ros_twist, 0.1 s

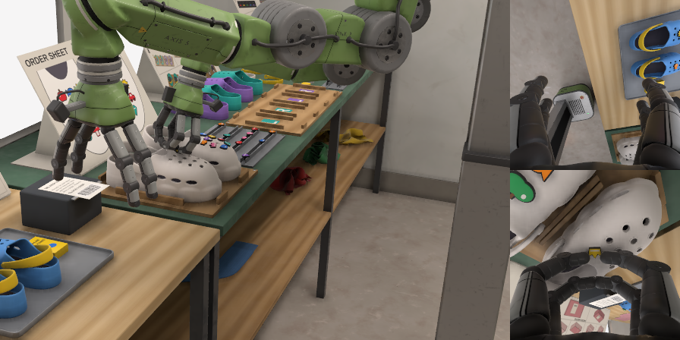R 541 94 90, 17 29 -94, -79 62 5, 12, tips 19 -13 130, 18 14 131, -18 6 128, -18 -6 128. L 414 593 227, 0 0 -100, 97 -26 0, 126, tips 18 74 147, 18 -74 147, -18 -74 147, -18 74 147. Base. Camera -87 1448 626, 28 -89 -36, -95 -32 4

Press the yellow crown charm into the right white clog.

right_twist: {linear: {x: -0.001, y: -0.003, z: 0.011}, angular: {x: 0.09, y: -0.09, z: 0.01}}
right_gripper: {position: 0.000}
right_thumb: {thumb_x: 0.000, thumb_y: -0.048, thumb_z: 0.019}
right_index: {index_x: 0.000, index_y: 0.078, index_z: 0.029}
right_middle: {middle_x: 0.000, middle_y: 0.030, middle_z: 0.020}
right_ring: {ring_x: 0.000, ring_y: -0.020, ring_z: 0.020}
left_twist: {linear: {x: 0.000, y: 0.000, z: 0.000}, angular: {x: 0.00, y: 0.00, z: 0.00}}
left_gripper: {position: 0.126}
left_thumb: {thumb_x: 0.000, thumb_y: 0.000, thumb_z: 0.000}
left_index: {index_x: 0.000, index_y: 0.000, index_z: 0.000}
left_middle: {middle_x: 0.000, middle_y: 0.000, middle_z: 0.000}
left_ring: {ring_x: 0.000, ring_y: 0.000, ring_z: 0.000}
cmd_vel: {linear: {x: 0.000, y: 0.000}, angular: {z: 0.00}}
